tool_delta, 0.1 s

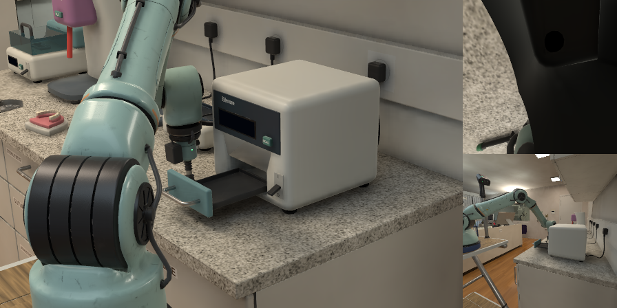R -102 607 1437, 5 100 1, 60 -2 -80, 0. Camera 615, -1 36 93, 100 3 0

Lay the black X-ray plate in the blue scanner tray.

R499499507500500500500
